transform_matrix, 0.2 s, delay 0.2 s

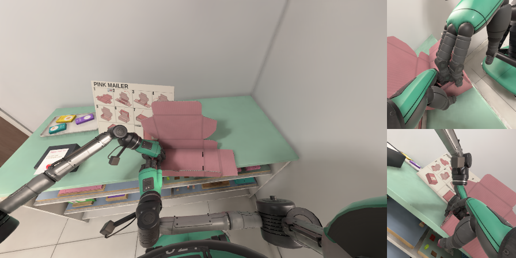R 352 125 62, 48 7 -88, 87 12 48, 78, tips 15 1 124, 21 92 126, 4 97 124, -13 92 122, -27 90 109. L 437 115 24, 0 0 -100, 12 99 0, 6, tips 11 -36 124, 16 -57 125, 5 -58 123, -13 -60 120, -27 -59 108. Base. Head -8 42. Camera 118 -12 573, 68 -10 -73, -14 -99 1
right matrix: -0.140 0.868 0.476 0.352 0.990 0.123 0.068 0.125 0.001 0.481 -0.877 0.062; gripper: 0.078; thumb: 0.015 0.001 0.124; index: 0.021 0.092 0.126; middle: 0.004 0.097 0.124; ring: -0.013 0.092 0.122; little: -0.027 0.090 0.109
left matrix: -0.992 0.123 -0.001 0.437 0.123 0.992 0.002 0.115 0.001 0.002 -1.000 0.024; gripper: 0.006; thumb: 0.011 -0.036 0.124; index: 0.016 -0.057 0.125; middle: 0.005 -0.058 0.123; ring: -0.013 -0.060 0.120; little: -0.027 -0.059 0.108
base: 0.000 0.000 0.000
head: -0.140 0.732

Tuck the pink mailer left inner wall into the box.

right matrix: -0.141 0.891 0.432 0.355 0.990 0.127 0.060 0.123 -0.001 0.436 -0.900 0.046; gripper: 0.063; middle: 0.005 0.080 0.127; ring: -0.013 0.093 0.122; little: -0.028 0.094 0.108
left matrix: -0.993 0.121 -0.002 0.439 0.121 0.993 0.002 0.115 0.002 0.002 -1.000 0.023; gripper: 0.011; thumb: 0.012 -0.034 0.124; index: 0.015 -0.059 0.125; middle: 0.005 -0.061 0.123; ring: -0.013 -0.062 0.120; little: -0.027 -0.063 0.108
